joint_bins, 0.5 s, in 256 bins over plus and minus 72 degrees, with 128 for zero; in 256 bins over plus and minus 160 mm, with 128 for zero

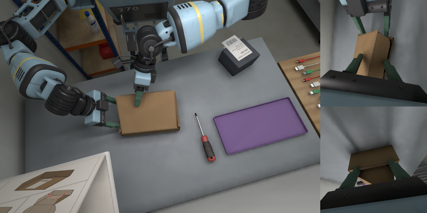R joints 125 35 -91 79 -64 71 -50, 601 -116 81, -1 51 -86, -100 -2 0, 84. L joints 142 19 -103 101 84 -58 -7, 557 -24 132, 43 -32 -85, -89 -1 -45, 63. Torso joints 351. Base. Camera 801 62 703, -32 -1 -95, 8 100 -4

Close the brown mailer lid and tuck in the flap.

128 128 128 128 128 128 128 195 120 123 132 105 154 120 105 143 128 128 128 128
